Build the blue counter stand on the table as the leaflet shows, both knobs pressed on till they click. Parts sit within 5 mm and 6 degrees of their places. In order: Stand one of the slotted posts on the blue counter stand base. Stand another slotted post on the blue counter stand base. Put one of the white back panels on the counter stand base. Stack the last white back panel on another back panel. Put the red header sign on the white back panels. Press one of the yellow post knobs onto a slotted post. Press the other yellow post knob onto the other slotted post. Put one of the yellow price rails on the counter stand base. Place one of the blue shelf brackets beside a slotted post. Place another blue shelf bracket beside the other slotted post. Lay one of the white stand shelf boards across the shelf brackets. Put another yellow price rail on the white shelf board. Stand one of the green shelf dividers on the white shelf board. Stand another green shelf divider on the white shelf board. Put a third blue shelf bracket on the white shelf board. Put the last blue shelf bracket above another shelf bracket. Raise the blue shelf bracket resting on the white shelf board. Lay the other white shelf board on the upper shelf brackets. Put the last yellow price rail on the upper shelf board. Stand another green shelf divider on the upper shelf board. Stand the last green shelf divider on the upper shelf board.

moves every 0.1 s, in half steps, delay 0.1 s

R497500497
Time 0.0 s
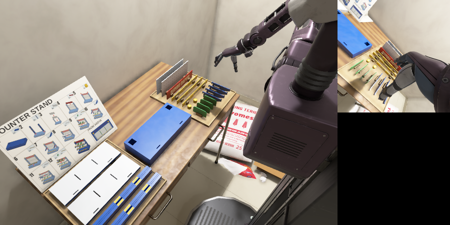C546 R570651473500600500412500548080t513490603i518589604m503590605r489590602l476588586e623554439

B498504497
B491515489
B483529478
B477540469
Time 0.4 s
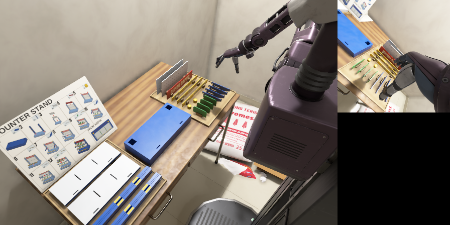C546 R573652470500600499413501549080t513490603i518589604m503590605r489590602l476588586e624554435

B474546464
B474546464
B477541469
B483531476
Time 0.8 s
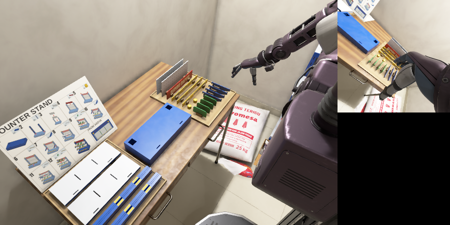C546 R587650447500600500419500558080t513490603i518589604m503590605r489590602l476588586e634553410

B491517487
hold
hold
hold
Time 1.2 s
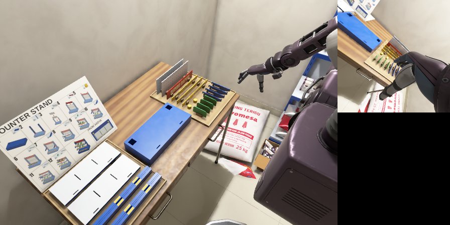C546 R591651440500600500421500561080t513490603i518589604m503590605r489590602l476588586e638554398

hold
hold
hold
hold
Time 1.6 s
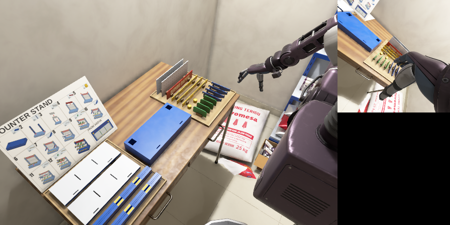C546 R591651440500600500421500561080t513490603i518589604m503590605r489590602l476588586e637554398

hold
hold
hold
hold
R497508497e502510501
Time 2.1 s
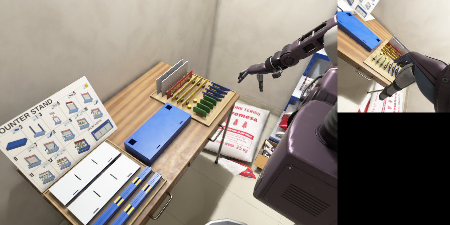C546 R591651440500600500421500561080t513490603i518589604m503590605r489590602l476588586e637554398

R497520497e502522501
R497534497e502536501
R496544498e498544504
R496554498e489546510
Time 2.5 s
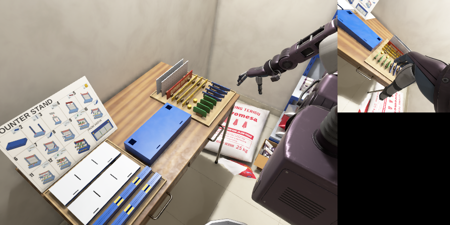C546 R591656440500600500421500561080t513490603i518589604m503590605r489590602l476588586e637557398

R497554497e487544509
R497550497e490544507
R497542497e503546499
R497542497e505548498
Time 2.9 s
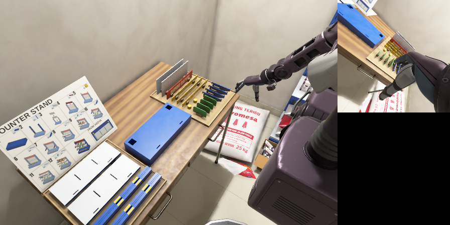C546 R591666440500600500421500561080t513490603i518589604m503590605r489590602l476588586e635566400

R499546497e502550501
R498546499e502550501
R496546498e502548501
R497546497e501548503
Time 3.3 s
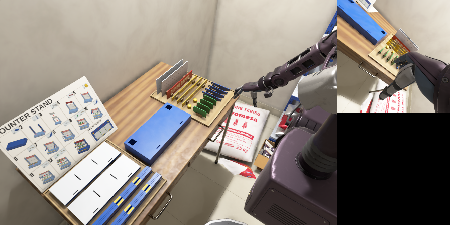C546 R591675440500600500421500561080t513490603i518589604m503590605r489590602l476588586e635576400

R497542497e504546500
R499540497e505546498
R499540497e505548498
R497536497e511548494
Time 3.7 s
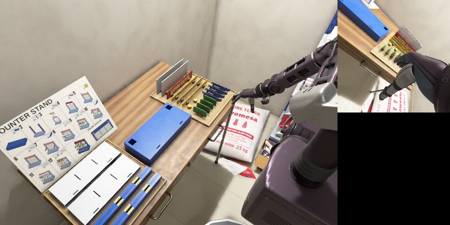C546 R591684440500600500421500561080t513490603i518589604m503590605r489590602l476588586e635585400

R496526498e518542490
R496514498e511526494
hold
hold
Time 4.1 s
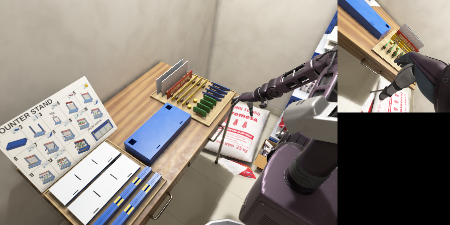C546 R591689440500600500421500561080t513490603i518589604m503590605r489590602l476588586e638592398

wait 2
R497500497
R486496492497502503500
R454486479491504511500e518516499
R411468458479504521500e532532497
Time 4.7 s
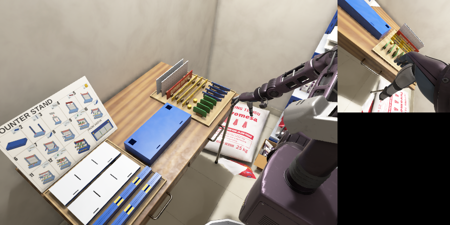C546 R590688440499600499421500561080t513490603i518589604m503590605r489590602l476588586e637592398

R379444432469502530500e540546498
R372424409463494529500e539552500
R386414403466486526500e534556502
R417424412473484521500e525548503
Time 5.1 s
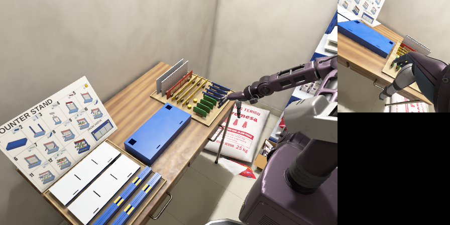C546 R569678427482596480422498562080t513490603i518589604m503590605r489590602l476588586e644599397

R452450441483488512500
R479478473491494505500
hold
R496500498499500502500
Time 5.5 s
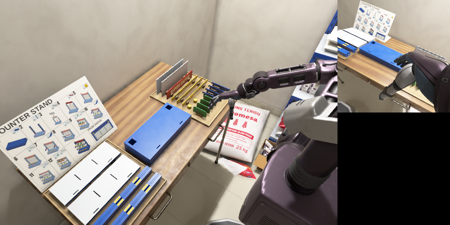C546 R557667414476591466417498556080t513490603i518589604m503590605r489590602l476588586e647605398

hold
Rt500501500i500499500m500499500r500499500l500499500
R493506490t500512501i500488501m500488500r500488500l500491504
R482518477t500511501i500486501
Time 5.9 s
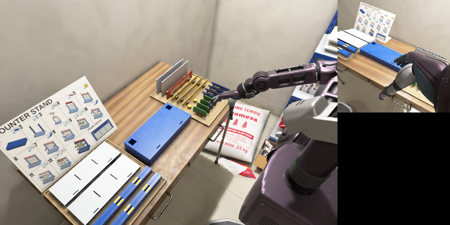C546 R557667414475591466417498556080t513490603i518589604m503589605r489590602l476587586e647605398

R470528460t500514500i500487500m500488500r500489500l500493504e464476521
R460534447t500512500i500489500m500488500r500489500l501487503e464504532
R452536441t500513500i500489500m500488500r500488500l501489502e482564545
R445536442t500507500i500495500m500490500r500489500e491626553
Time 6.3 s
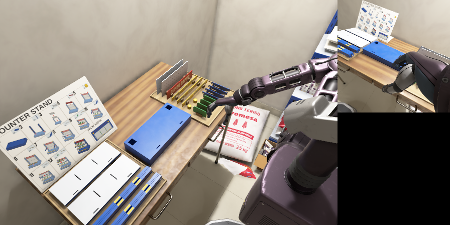C546 R553671409475591466417498556058t513504604i518574605m503576605r490577602l476579590e642603402

R438532443t500505500i500496500m500495500r500495500l500496500
R432526447t500505500i500497500m500499500r500497500e457714542
R428522450t501519497i500489499m500496499r500499500
R421518447500500500500t500506499i500496499m500497499
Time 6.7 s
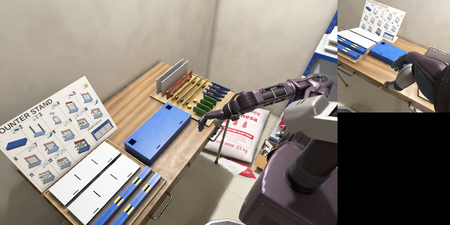C546 R542678397475591466417498556039t513513604i518565605m503565605r490565602l477567592e637636412

R415518440t500496500i500502500m500499500e373630509
R410516437e368578511
R406514436e368540511
R408514437m500501500e372518506
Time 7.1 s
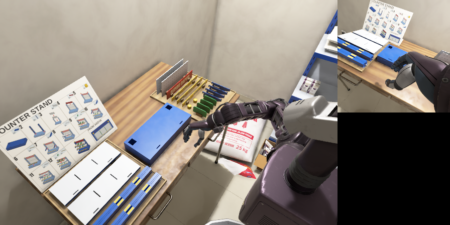C546 R524682385475590466417498556033t513517604i518563605m503563605r490565602l477566592e613665414

R408514437e377502501
R410514437e383490498
R410514437e385480492
R410514437e388474485
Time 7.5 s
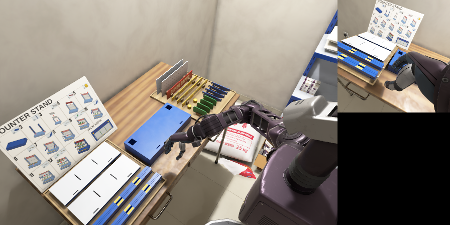C546 R505685372475591466417498556036t513515604i518564605m503564605r490565602l477566592e586667415

R412516438e393464480
R411516436e395456475
R412516436e400452468
R413518435e400452455
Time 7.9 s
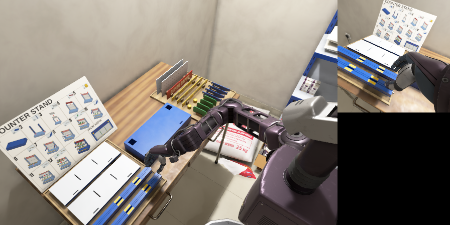C546 R489688362475591466417498556036t513515604i518564605m503564605r490565602l477566592e564660411

R413520435e410468446
R415520435e420490435
R421522438
R431522443
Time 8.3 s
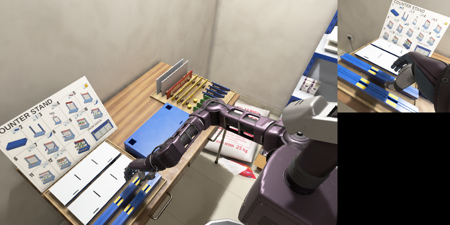C546 R469692347475591466417498556036t513515604i518564605m503564605r490565602l477566592e545653400

R449520457
R468516473
R486514487
R496512494
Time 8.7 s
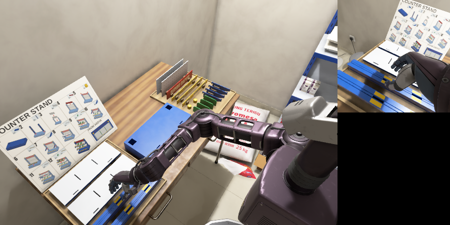C546 R457696338475591466417498556036t513515604i518564605m503564605r490565602l477566592e536655389

R501512498500500500500
R503508499
R503504499
hold
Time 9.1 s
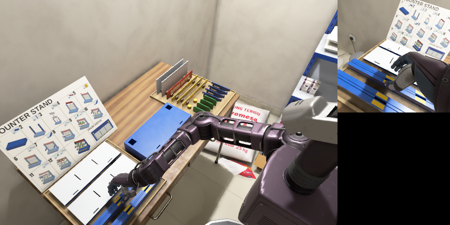C546 R457698338475591466417498556036t513515604i518564605m503564605r490565602l477566592e536657388

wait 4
R501498498
hold
hold
R500516500
R499532502502500501500e503512497
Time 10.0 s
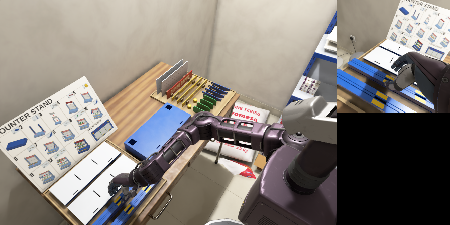C546 R457698338475591466417498556036t513515604i518564605m503564605r490565602l477566592e536657388

R500538500e504514495
R501532498
R501528498
R501524498
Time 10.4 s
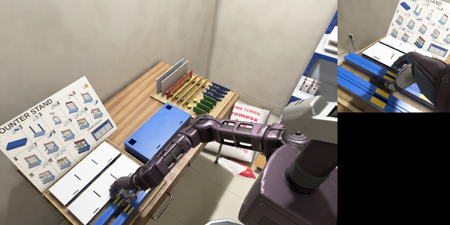C546 R457706338475591467417497556036t513515604i518564605m503564605r490565602l477566592e537660387

R501518498
R501510498
hold
hold
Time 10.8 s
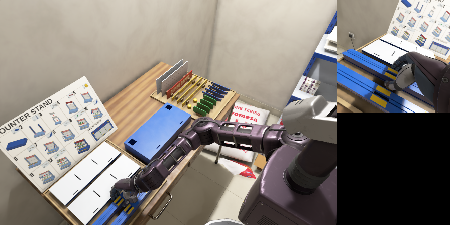C546 R457709338475591467417497556036t513515604i518564605m503564605r490564602l477566592e537662386

Rt500505500i500495500m500495500r500495500l500496500
hold
Ri500495500m500495500r500495500l500496500
Rt500503500i500495500m500495500r500495500l500496500
Rt500498500i500495500m500495500r500495500l500495500
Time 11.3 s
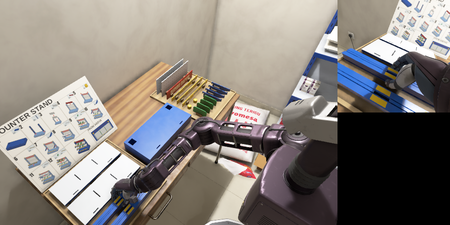C546 R457709338475591467417497556028t513519604i518559605m503559605r490560602l477563592e537662386

Ri500499500m500495500r500495500
Rt500504499i500498499m500500499r500495500l500494500
R501500498t501514497i500495498m500500499r500497500
Rt502522494i500491497m500498498r500497499
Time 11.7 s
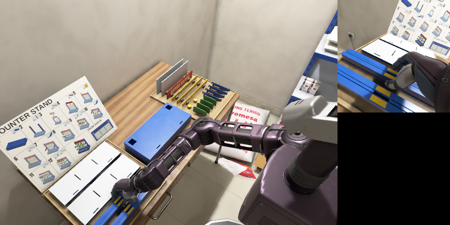C546 R457709338475591467417497556026t513517604i518557605m503555605r490554603l477557592e537662386

Rt502522494i500491498m500496499r500496499
Ri499490498
Rm500496499l500499500
Rt501520494i499490497
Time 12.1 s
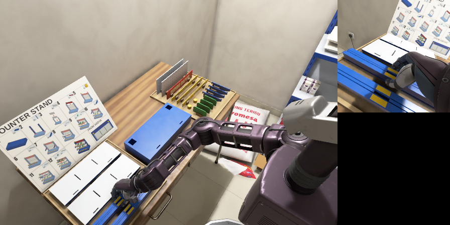C546 R457709338475591467417497556023t513520604i518556605m503556605r489554603l477554592e537662386

hold
hold
hold
hold
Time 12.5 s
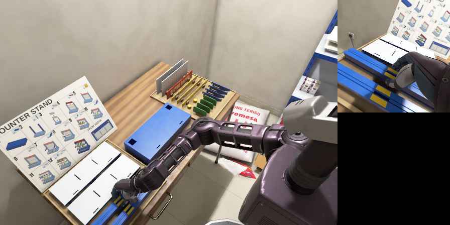C546 R457709338475591467417497556023t513520604i517556605m503555605r489554603l477554592e537662386

R500494500
R500484500
R499472497
R501460498t500520494r501495498
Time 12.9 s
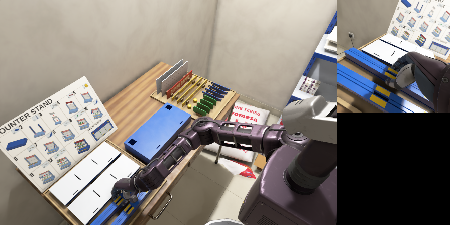C546 R457708339475591467417497556023t513520604i517556605m503555605r489554603l477554592e537662386

R500440500502498501500e492462514
R498422505504494500500e490448517
R492406514509488500500e489434519
R489402524514480498500e493426521
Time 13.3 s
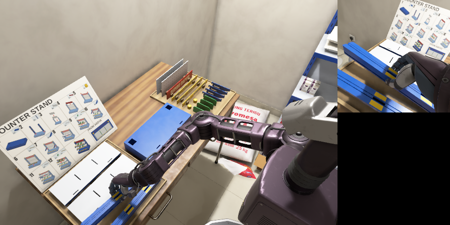C546 R456697339475591467416497554023t513520604i517556605m503555605r490554603l477554592e536655388

R489412534521474498500e495426520
R489428543523470497500
R493444550526470496500
R498456552526470496500
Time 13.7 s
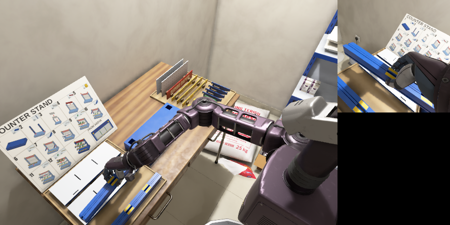C546 R454680346481595475408492539023t513520604i517556605m503555605r490553603l477553592e536641393

R504464554525468498500
R509470559525468498500
R512474565526470496500t499520494r500497499
R517478565526470496500
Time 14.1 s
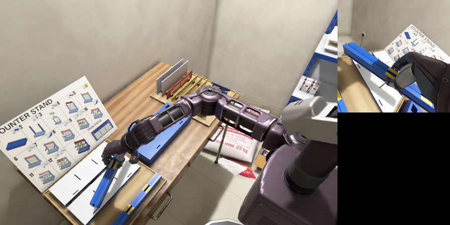C546 R454673358487599489402489516023t513520604i517556605m503555605r490553603l477553592e539633398

R522480567525468498500e535474533
R525484571525468498500e538474532
R528484574526468496500
R532486576526470496500
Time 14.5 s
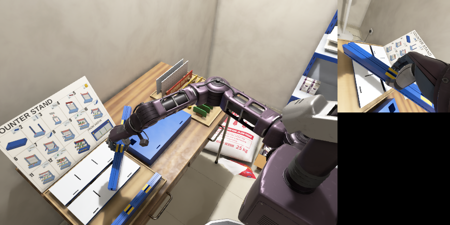C546 R458670371489599502401489496023t513520604i517556605m503556605r489554603l477554592e546628404

R534486579528468497500
R536488580528468497500
R536490580526470496500
R536490584526470496500
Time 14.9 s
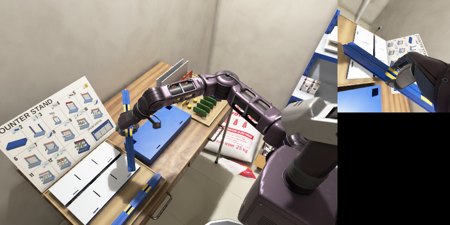C546 R465667390489597519405495470023t513520604i517556605m503556605r489554603l477554592e555627411

R538490585526468496500e540492523
R538492585526468496500
R536492584526468496500
R535494584526470496500t498519495i501489497
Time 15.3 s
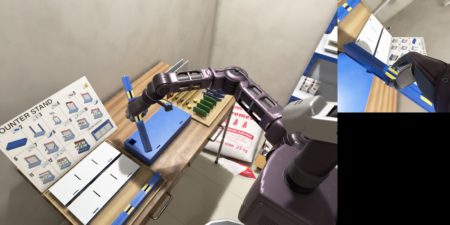C546 R473666408485593533414504450023t513520604i517556605m503556605r489554603l477554592e564626416

R533492583528470497500
R533492583528470497500
R528494583525468498500
R527496582526468496500
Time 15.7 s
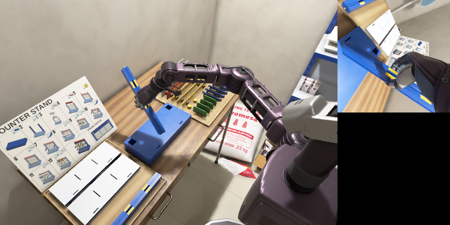C546 R479665426479586546427517434023t513520604i518556605m503556605r489554603l477554592e569627418

R521498580528468497500
R518498576528468497500e494500499
R514500572525470498500e491498496
R511502564523472497500
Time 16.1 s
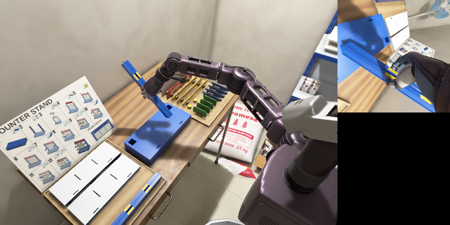C546 R483665444469578554443530424023t512520605i518556605m503556605r489554603l477554592e570629419

R507506547519478497500
R505508528513486499500
R505510513509494500500
R506508505504498500500
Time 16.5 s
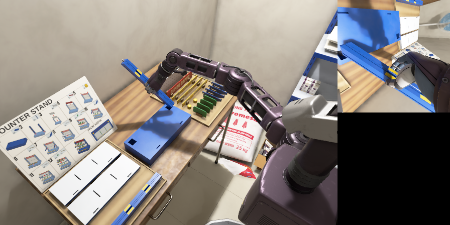C546 R485666455461572558456541420023t512520605i518556605m503556605r489554603l477554592e567629418

R507506499t499520494i499490497r501495498l500498500
R503504497
R502500496
R502498496
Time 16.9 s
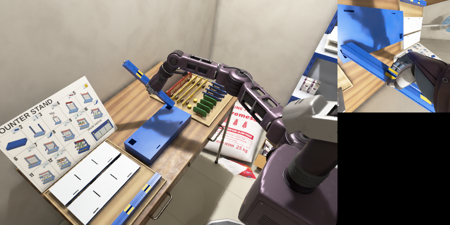C546 R486668456461571559457542420023t512520604i518556605m503556605r490554602l477553592e568630418

Rr500496499l500500499
hold
hold
hold
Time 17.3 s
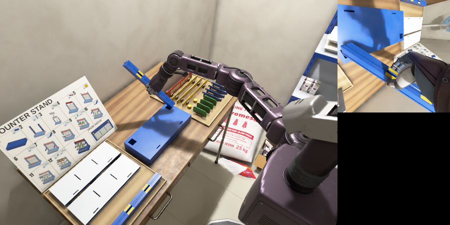C546 R486669456461571559457542420023t512520604i518556605m503556605r490554603l477554592e568631418

hold
R500494496
hold
hold
hold
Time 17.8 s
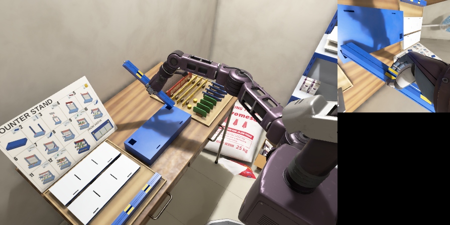C546 R486668456461571559457542420023t512520604i518556605m503556605r490554603l477554591e568630418

R502498495505494509500
R502500495511488514500
R505502498513488515500
R505502498508492510500
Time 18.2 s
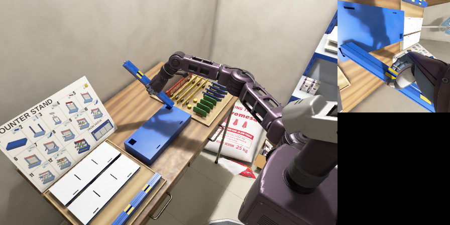C546 R486668455455567559458543420023t512520604i518556605m503556605r490554603l477554591e572632419

R505506498504496506500
R505508498t500520494
R506508496501498503500
R506506496501500507500
